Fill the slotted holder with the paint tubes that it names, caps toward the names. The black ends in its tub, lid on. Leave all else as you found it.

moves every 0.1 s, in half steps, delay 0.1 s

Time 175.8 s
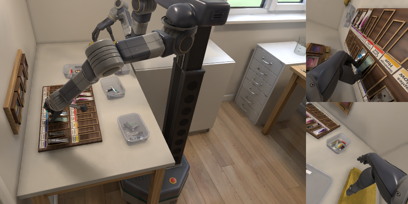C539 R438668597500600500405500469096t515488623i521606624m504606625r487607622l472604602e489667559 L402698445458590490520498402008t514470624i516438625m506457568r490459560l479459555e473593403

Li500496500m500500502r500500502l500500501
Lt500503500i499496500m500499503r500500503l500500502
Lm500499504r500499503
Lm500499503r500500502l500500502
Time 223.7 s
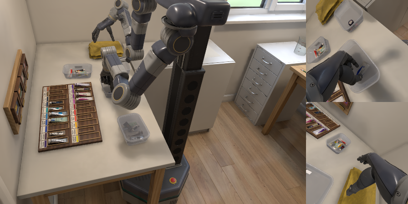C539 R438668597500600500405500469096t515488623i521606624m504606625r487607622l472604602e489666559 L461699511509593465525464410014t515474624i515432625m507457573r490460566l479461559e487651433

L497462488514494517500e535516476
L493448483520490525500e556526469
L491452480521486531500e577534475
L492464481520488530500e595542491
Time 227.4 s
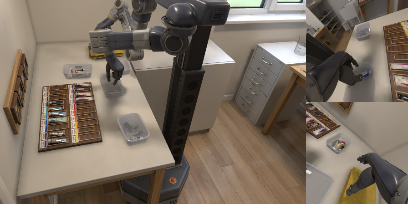C539 R438668597500600500405500469096t515488623i521606624m504606625r487607622l472604602e489666559 L462686509486598486429500570015t514474624i515432625m507457574r490460566l479461559e459608468

L503506498e501494509
hold
hold
hold
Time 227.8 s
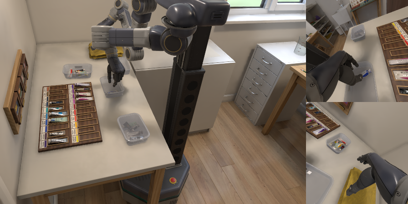C539 R438668597500600500405500469096t515488623i521606624m504606625r487607622l472604602e489667559 L462688509484598486435500576015t514474624i515432625m507457574r490460566l479461559e460607471

hold
L494502492t501499500i500501500
L487506487
L487518487
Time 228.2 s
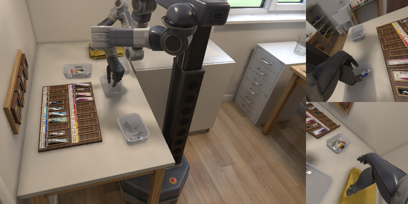C539 R438668597500600500405500469096t515488623i521606624m504606625r487607622l472604602e489667559 L460688508485598486434500575014t515474624i515432625m507457574r490460566l479461559e460607470

L492530491
L499542496501500502500
L502548499
L502544499
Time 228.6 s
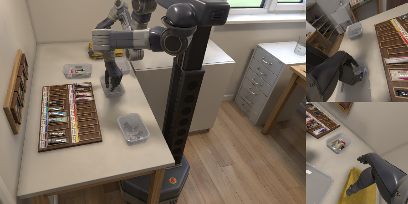C539 R438668597500600500405500469096t515488623i521606624m504606625r487607622l472604602e489667559 L459696507484598486434500575014t515473624i515433625m507457574r490460566l479461559e460610471

L502534499
L503520498
L503510498
hold
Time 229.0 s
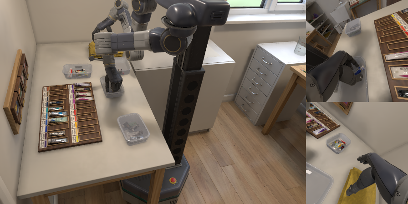C539 R438668597500600500405500469096t515488623i521606624m504606625r487607622l472604602e489667559 L459702506484598486434500575014t515473624i515433625m507457574r490460566l479461559e462615473

hold
Lt500496500i500504500
hold
Lt499496500i500504500
Lt499496500i500505500
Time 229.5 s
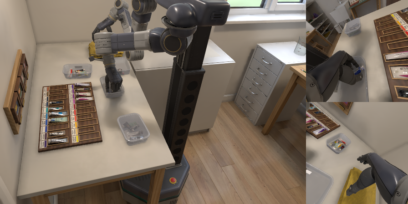C539 R438668597500600500405500469096t515488623i521606624m504606625r487607622l472604602e489667559 L459702507484598486434500575011t516471624i515435625m507457574r490460566l479461559e462615473

Lt500498500i499500500
Lt500496499i501504499r500500499
L503502501t500491497i501508497m500500497r500500497l500499498
Li501509497l501500497
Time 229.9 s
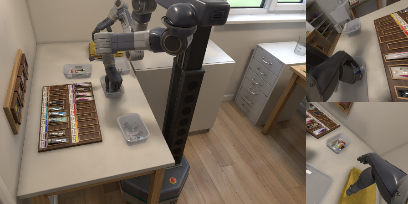C539 R438668597500600500405500469096t515488623i521606624m504606625r487607622l472604602e489667559 L459702507484598486434499575008t516470625i515437625m507457574r490460566l479461559e462615473

Lt500490498i501509498m500500497r500500497l501500497
Lt500491498m500500497r500500497l501500497
Lm500500497
Lm500500497r500500497l500500498
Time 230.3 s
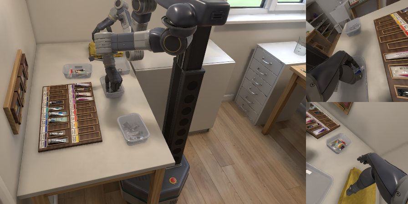C539 R438668597500600500405500469096t515488623i521606624m504606625r487607622l472604602e489667559 L459702507484598486434499575007t516469624i515438625m507456570r491460562l480461556e462615473

Lm500500497l500500498
L503494498m500500497r499500497l500500498
L503484498
L503462498m500500497r500499498l500499498
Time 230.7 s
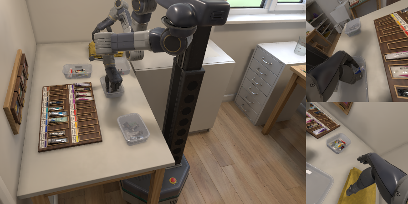C539 R438668597500600500405500469096t515488623i521606624m504606625r487607622l472604602e489667559 L459701507484598486434500575007t515469624i515438625m507456566r490460559l479461553e462614472

L503436498
L499424496
L496426491m499499499r499499499l500499499
L484442472500504500500
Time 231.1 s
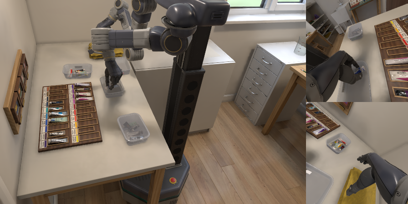C539 R438668597500600500405500469096t515488623i521606624m504606625r487607622l472604602e489667559 L458688506484598487434499575007t515469624i515438625m507456563r491459557l479460551e459605468

L466468446498510501500
L450490425497512502500r500499499l500499500
L441498412497514502500
L436498406498516504500
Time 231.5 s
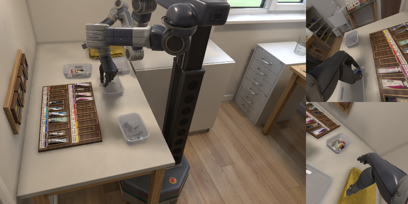C539 R438668597500600500405500469096t515488623i521606624m504606625r487607622l472604602e489667559 L450682494482597487440500580008t515469624i515438625m506455563r490458556l478458551e456600456

L435500404498516504500
L435500404498514504500
L436498406498514504500
L436500406497516507500
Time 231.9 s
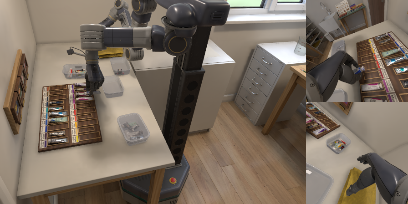C539 R438668597500600500405500469096t515488623i521606624m504606625r487607622l472604602e489667559 L436682475479597488448500586008t515469624i515438625m506455563r490458556l478458551e456596445

L435502404497516507500
L435510404498516504500
L436522406498514504500
L441534409499514506500
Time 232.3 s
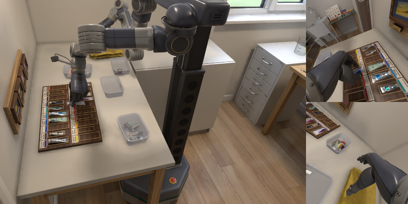C539 R438668597500600500405500469096t515488623i521606624m504606625r487607622l472604602e489667559 L421683454474596489459499591008t515469624i515438625m506455563r490458556l478458551e458593433

L445538419499514506500e513532462
L459532439499510503500e513536469
L477520462499506503500e509524482
L492508484
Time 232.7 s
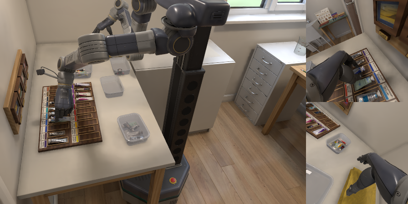C539 R438668597500600500405500469096t515488623i521606624m504606625r487607622l472604602e489666559 L408691436471595491469499595008t515469624i515438625m506455563r490458556l478458551e461599424

hold
hold
hold
L502498499
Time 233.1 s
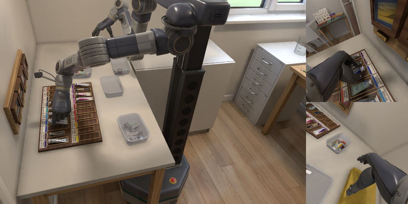C539 R438668597500600500405500469096t515488623i521606624m504606625r487607622l472604602e489666559 L408692435470595491469499595008t515469624i515438625m506455563r490458556l478458551e461599424

hold
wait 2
L501504497502496499500
L499510496502490499500
L501518497
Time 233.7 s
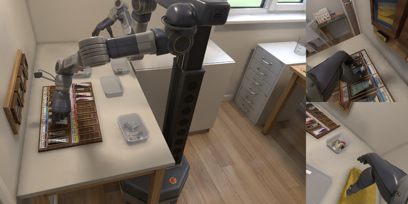C539 R438668597500600500405500469096t515488623i521606624m504606625r487607622l472604602e489666559 L407692435470595491468499595008t515469624i515438625m506455563r490458556l478458551e461600424

L502526499
L503522501
L503512501501500502500
hold
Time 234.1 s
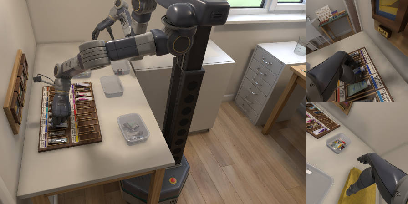C539 R438668597500600500405500469096t515488623i521606624m504606625r487607622l472604602e489666559 L407697435471595490465499594008t515469624i515438625m506455563r490458556l478458551e460604427

L503502498t501493498i501506498r500499500
Lt500498499i500502499r500499500
L502498499t500501500i500499500r500501500
Lt500502500i500498500r500501500
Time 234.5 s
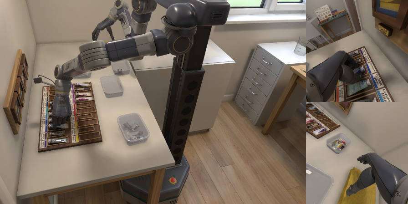C539 R438668597500600500405500469096t515488623i521606624m504606625r487607622l472604602e489666559 L407698435470595491465498594009t515470624i515437625m506455563r490457556l478458551e461604426

Lt500503500i500497500
Lt500504500i500496500
Lt500504500i500496500m500501505r500500503l501502502
Lm500501506r500501504l500501503
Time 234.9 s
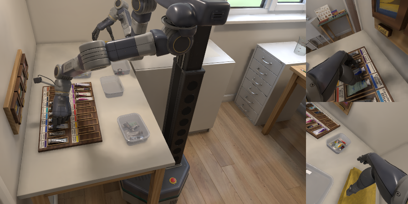C539 R438668597500600500405500469096t515488623i521606624m504606625r487607622l472604602e489666559 L407698435470595491465498594015t515474624i515433625m506456564r490458557l478459551e461604426

Lm500500506r500501507l501502506
Lm500500503l500501504
Lm500500502r500501504l500500502
Lm500500502r500500502l500500502
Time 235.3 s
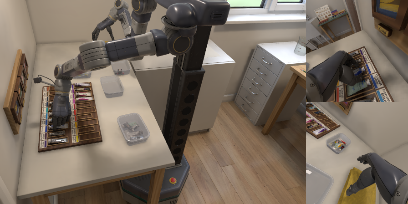C539 R438668597500600500405500469096t515488623i521606624m504606625r487607622l472604602e489666559 L407698435470595491465498594017t515475624i515431625m506456569r490459563l478461557e461604426

Lm500500502r500500502
Lm500500502
Lm500500502l500500501
L502498499m500500502l500500501
L502486499m500500502
L502474496501500497500t500497500i500503500m500500502
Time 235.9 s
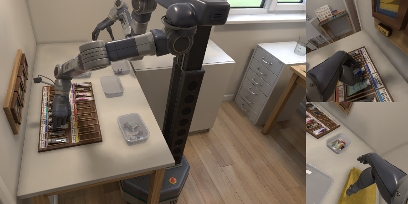C539 R438668597500600500405500469096t515488623i521606624m504606625r487607622l472604602e489666559 L407698435470595491465498594017t515476624i515431625m506457573r490459566l478461559e461603426

L503468483504502488500t500496499i500504499m500500501l501500500
L504470471507504478500t500497500i500503500l501500501
L503486454509506467500t500497499i500503499l501500500
L501504448512508461500t500500501i499500500
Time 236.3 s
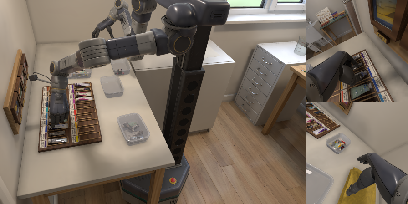C539 R438668597500600500405500469096t515488623i521606624m504606625r487607622l472604602e489666559 L408692430482598495467499594012t515472624i515434625m506457574r490459566l479461559e461600422

L503522462509506470500t500498500i500503500
L503532483503504486500t500502501i500498501
L502526496t500501500i500499500
L502514499500500500500l500500501
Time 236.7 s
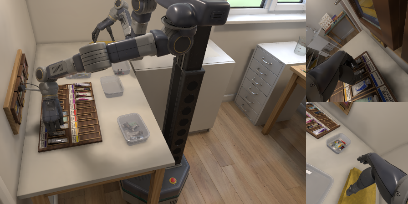C539 R438668597500600500405500469096t515488623i521606624m504606625r487607622l472604602e489666559 L408697424500600500470500595011t515472624i515435625m506457574r490459566l479461559e461605425

L503504498
Lt500495500i500503500
hold
L502500499t500495500i500504500
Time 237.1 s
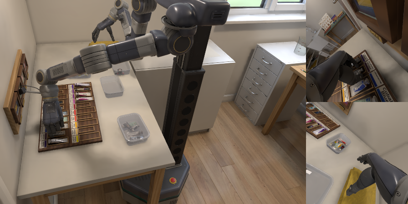C539 R439668597500600500405500469096t515488623i521606624m504606625r487607622l472604602e489666559 L408698424500600500470500595009t515470624i515435625m506457574r490459566l479461560e462606425

Lt500496500i500504500
Lt500496500i500504500
Lt499496500i500504500
Lt500496500i501504500
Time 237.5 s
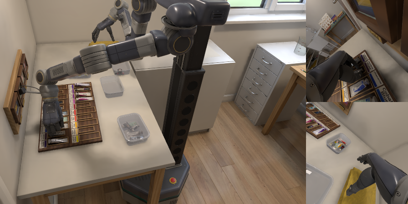C539 R438668597500600500405500469096t515488623i521606624m504606625r487607622l472604602e489666559 L408698424500600500470500595002t515465624i516440625m506457574r490459566l479461560e461606425

Lt500496500i501504500
Lt500499500i500503500
Lt500496499i500504499l500500499
Lt501493497i501506497m500500497r500500497l500500497
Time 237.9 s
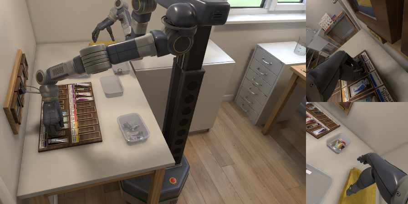C539 R438668597500600500405500469096t515488623i521606624m504606625r487607622l472604602e489666559 L408698424500600500470500595000t515463625i516442626m506457574r490459566l479461560e461606425

hold
Lt501492498i501506498m500500497r500500497
L499500498t500494499m500500497r500500497l500500498
L497500495m500500497l500500498
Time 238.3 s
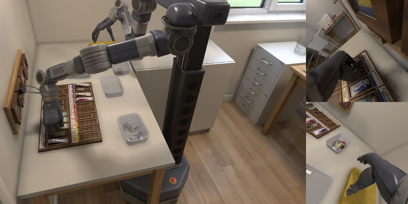C539 R438668597500600500405500469096t515488623i521606624m504606625r487607622l472604602e489666559 L408698424500600500470500595000t515460623i517445624m506457571r490460563l479460557e461606425

L498502497m500500497r500500497l500499498
hold
Lt501500499i500500499m500500501r499500500l501500500
Lt501508501i499493501m500501503r500500502l501501503
